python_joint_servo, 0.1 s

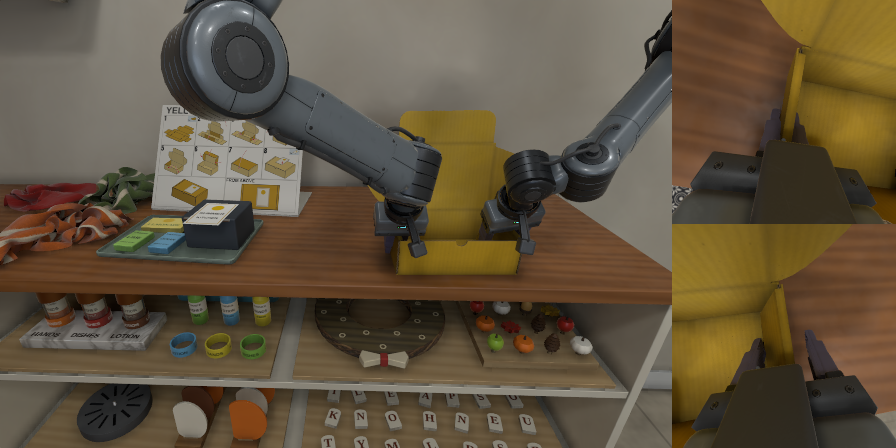R joints 37 19 -134 94 47 -81 78, 242 -97 37, 56 -13 -81, 4 -98 19, 58. L joints -27 19 -49 97 42 -36 18, 229 127 25, 53 2 -85, 4 -100 0, 13. Torso joints 697. Base. Camera -456 219 383, 91 4 -41, 4 -100 -1
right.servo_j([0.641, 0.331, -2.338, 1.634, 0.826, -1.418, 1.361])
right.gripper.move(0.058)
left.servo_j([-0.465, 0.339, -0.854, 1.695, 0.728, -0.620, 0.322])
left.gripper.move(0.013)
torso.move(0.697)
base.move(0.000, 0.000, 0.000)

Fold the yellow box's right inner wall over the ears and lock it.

right.servo_j([0.649, 0.325, -2.355, 1.636, 0.836, -1.432, 1.362])
right.gripper.move(0.018)
left.servo_j([-0.458, 0.327, -0.864, 1.645, 0.737, -0.557, 0.336])
left.gripper.move(0.008)
torso.move(0.696)
